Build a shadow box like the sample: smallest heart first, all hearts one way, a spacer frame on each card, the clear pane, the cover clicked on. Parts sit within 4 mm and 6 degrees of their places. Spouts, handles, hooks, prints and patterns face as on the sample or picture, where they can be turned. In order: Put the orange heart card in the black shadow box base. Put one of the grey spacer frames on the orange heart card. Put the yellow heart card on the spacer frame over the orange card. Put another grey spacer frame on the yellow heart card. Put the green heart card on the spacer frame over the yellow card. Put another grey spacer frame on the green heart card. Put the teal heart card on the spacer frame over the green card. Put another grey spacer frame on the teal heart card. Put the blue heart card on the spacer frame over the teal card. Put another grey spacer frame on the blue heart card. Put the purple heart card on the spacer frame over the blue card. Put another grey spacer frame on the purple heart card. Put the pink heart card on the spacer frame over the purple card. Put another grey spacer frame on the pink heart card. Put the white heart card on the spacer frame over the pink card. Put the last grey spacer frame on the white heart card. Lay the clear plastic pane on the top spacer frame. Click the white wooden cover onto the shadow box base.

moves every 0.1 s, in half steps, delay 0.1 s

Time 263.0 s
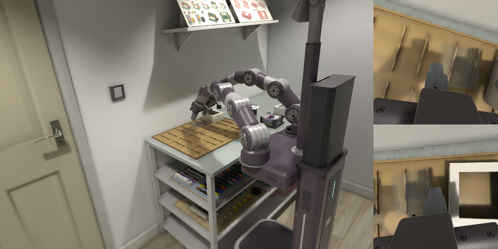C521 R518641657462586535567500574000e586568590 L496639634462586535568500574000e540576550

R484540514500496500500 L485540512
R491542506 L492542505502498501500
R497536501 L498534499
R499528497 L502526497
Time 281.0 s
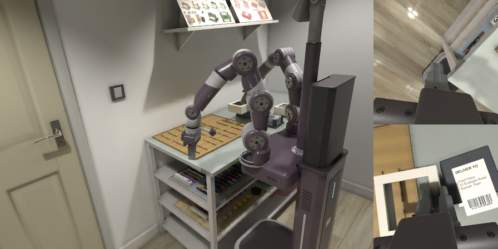C521 R592624659466585539575500566016e626541578 L494633490490599504535500594000e551530482

R607496458500496500500
R603502461
R599504463501496498500
R593506464
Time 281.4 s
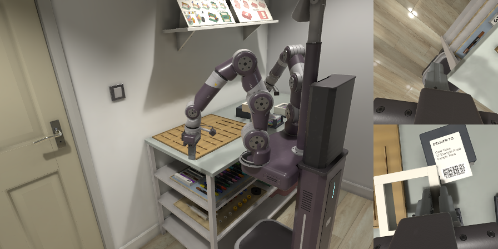C521 R614623651464585539573500568016e634538569 L494633490490599504535500594000e551530482

R590508467500498500500
R584510468500498500500e527494495 Le500502500
R577510471e526494500
R563512476500498500500
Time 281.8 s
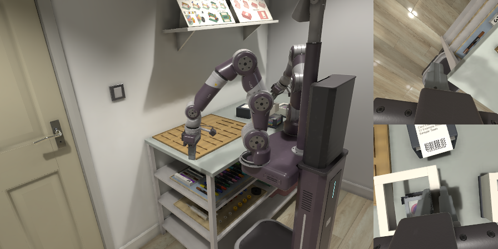C521 R632625644463585539572500570016e639537566 L494633490490599504535500594000e551530482

R546512484
R528510489
R515508495501500498500
R507504497
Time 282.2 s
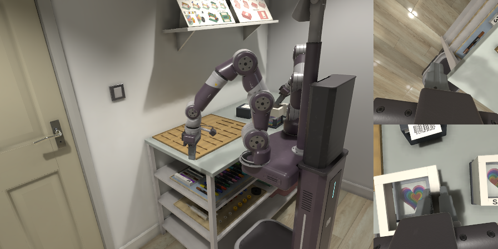C521 R642627640462584538571500570016e643538566 L494633490490599504535500594000e551530482

hold
hold
hold
hold
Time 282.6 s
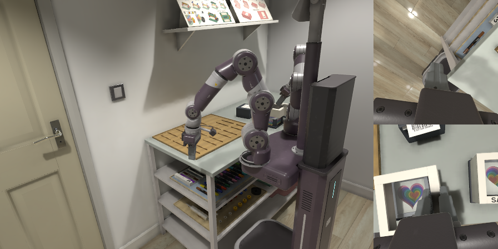C521 R643628640463585539571499570016e643538566 L494633490490599504535500594000e551530482

hold
R497500501
hold
hold
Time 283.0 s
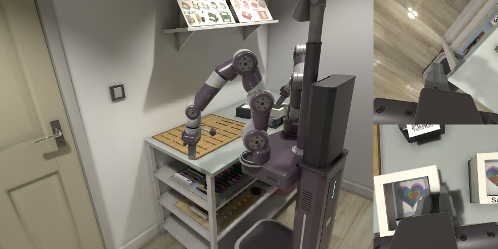C521 R642628640463585539571499570016e643538566 L494633490490599504535500594000e551530482

hold
R490498496499500502500
R480500494
R474502493499500502500
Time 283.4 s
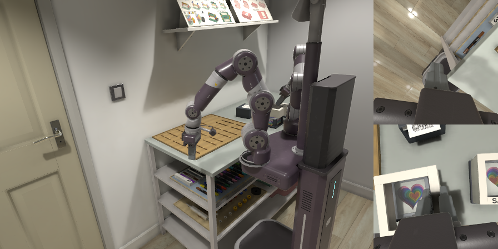C521 R642628640463584538571499570016e643538566 L494633490490599504535500594000e551530482

R475504494
R484506495499498502500
R492508497
R498510499
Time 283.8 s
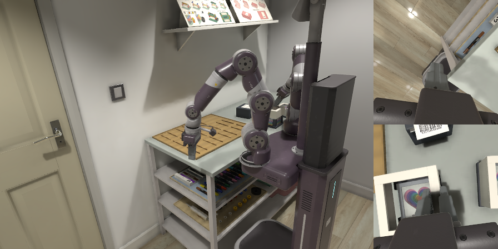C521 R637629639462585538571500571016e641538565 L494633490490599504535500594000e551530482

R500512500
R501512498
R501512498
R502506501500502500500
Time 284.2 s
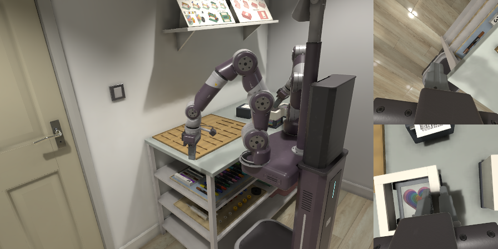C521 R637632638461584537570501571016e642539567 L494633490490599504535500594000e551530482

R502502501
hold
hold
hold
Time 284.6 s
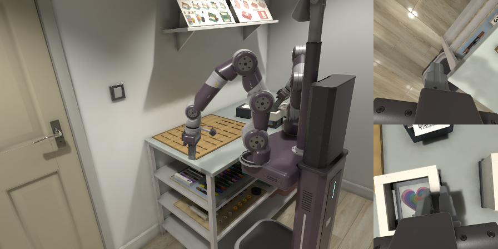C521 R637633639462584538571501570016e642539567 L494633490490599504535500594000e551530482

hold
R498508499
R498518499
R500528500
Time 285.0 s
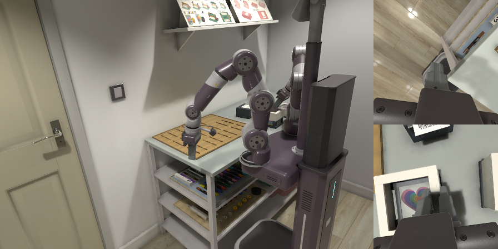C521 R637634639462584538571501570016e642540568 L494633490490599504535500594000e551530482

R503532499
R501530498
R501522498
R500514500
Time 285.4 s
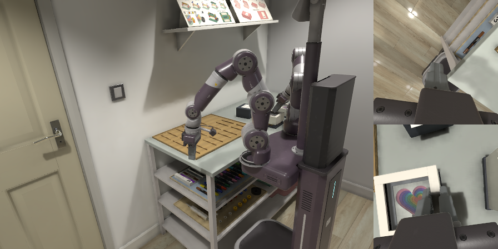C521 R637640639462584538571501570016e643542571 L494633490490599504535500594000e551530482

R500508500
hold
hold
hold
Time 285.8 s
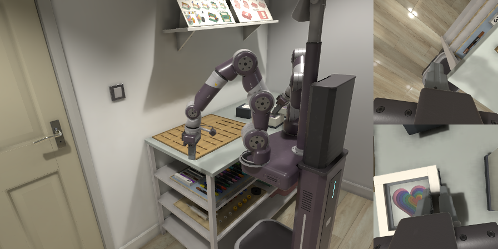C521 R637642639462584538571501570016e644543572 L494633490490599504535500594000e551530482

R500500500500500500540
R500500500500500500540
R501500498500500500540
R499498497500500500540
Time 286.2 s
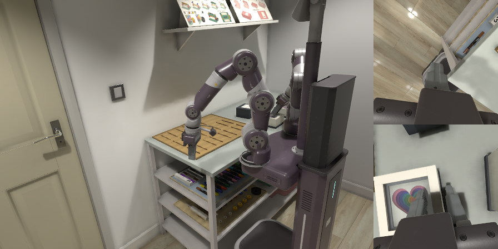C521 R637642639462584538571501570049e644543572 L494633490490599504535500594000e551530482

R499498497500500500532
hold
hold
hold
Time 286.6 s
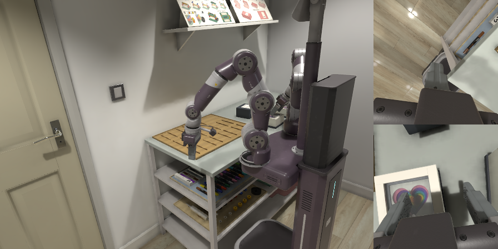C521 R637642638462585538571501570090e644543572 L494633490490599504535500594000e551530482

R500490500
R497482498
R486480489
R474486477
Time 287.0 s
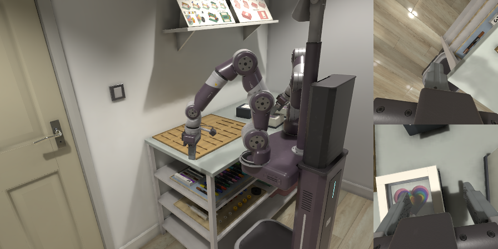C521 R637641638462584537571501570090e643542571 L494633490490599504535500594000e551530482

R465492469e484484476 Le500502500
R462498467e482484479
R468502473500498500500e489488488 Le500500500
R477504481e491494492
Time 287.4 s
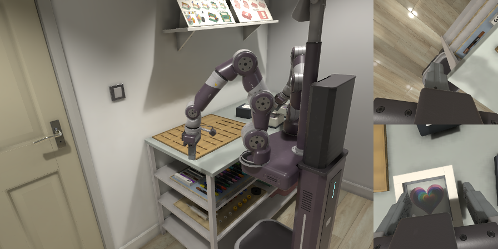C521 R629639632462585538571500570090e639539565 L494633490490599504535500594000e551530482

R488508490e497498501
R495508497e502498508 Le500500500
hold
hold
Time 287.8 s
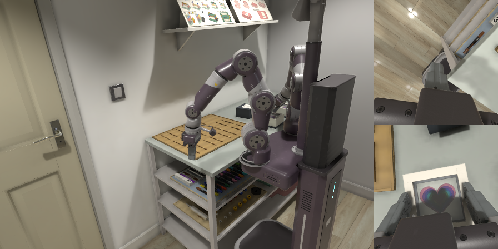C521 R627640630462585537571500571090e639538566 L494633490490599504535500594000e551530482

hold
R502508501e499510497 Le512514500
R502514501e501512503
R501520498e501512510
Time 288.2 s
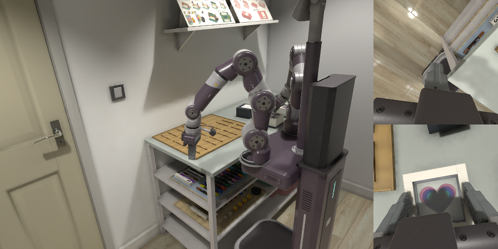C521 R627641630462584538570500571090e639539566 L494633490490599504535500594000e552531482

R500528500e503510518
R502532501e504510519
R502536501e503514521
R502538501e503514518
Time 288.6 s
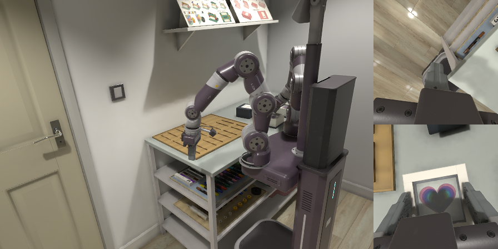C521 R627641630461583539570500571090e640539567 L494633489490599504535500594000e552532482

Re502514515
hold
hold
hold
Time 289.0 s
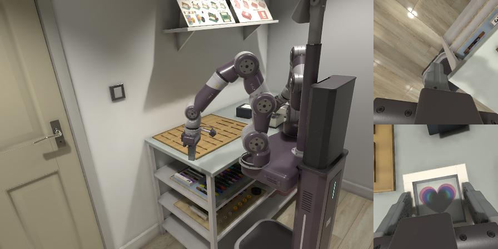C521 R627641630460583539570500571090e640540567 L494634489490599504535500594000e553532482

R500524500
R500510500
R505490496
R511466490
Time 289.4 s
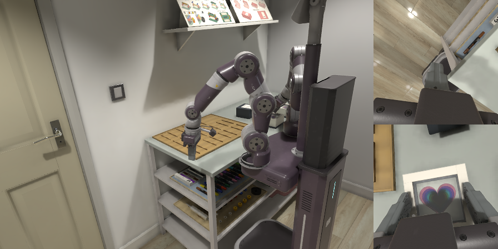C521 R627641630461584538571501571090e639539565 L494633490490599504535500594000e553532482

R524444473e496466457 Le497500501
R538436458e495462447 Le500502500
R546440453
R544450457
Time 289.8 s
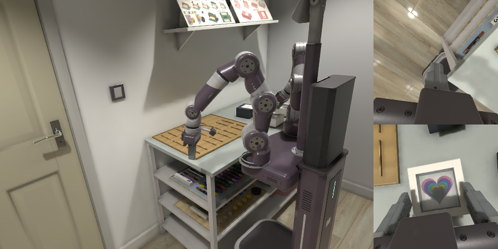C521 R632631626462584538571500571090e639534558 L494633490490599504535500594000e553532482

R533462466
R523474474
R517484485
R511490490
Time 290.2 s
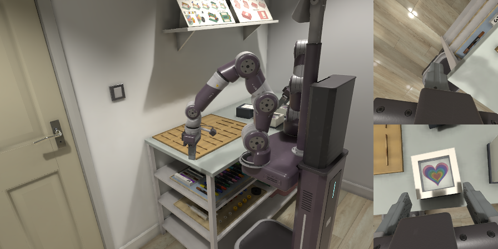C521 R639623618462584538571500571090e637531549 L494633490490599504535500594000e553532482

R506494494
Re500490500
hold
hold
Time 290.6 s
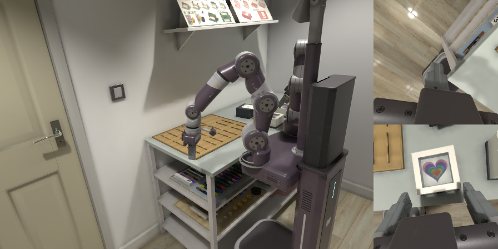C521 R641622617462584538571501571090e636531548 L494633490490599504535500594000e553532482

hold
hold
hold
hold
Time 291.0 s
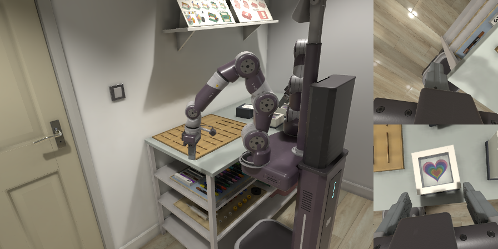C521 R641622617462584537571501571090e636530548 L494633490490599504535500594000e553532482

hold
hold
hold
hold
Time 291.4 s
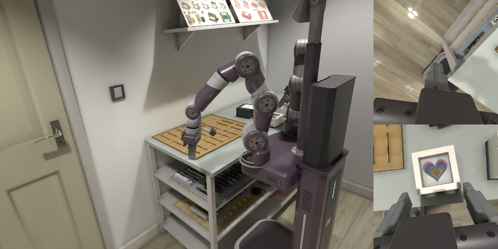C521 R641622617462584537571501571090e636530548 L494633490490599504535500594000e553532482

hold
hold
hold
hold
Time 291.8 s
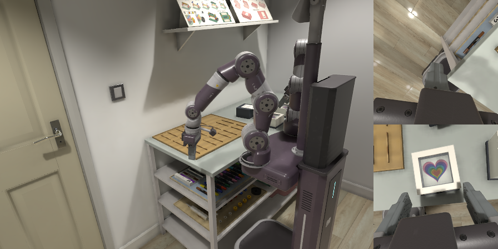C521 R641622617462584537571501571090e636530548 L494633490490599504535500594000e553532482

hold
hold
hold
hold
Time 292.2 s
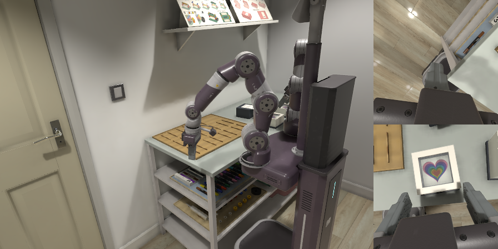C521 R641622617462584537571501571090e636530548 L494633490490599504535500594000e553532482

done
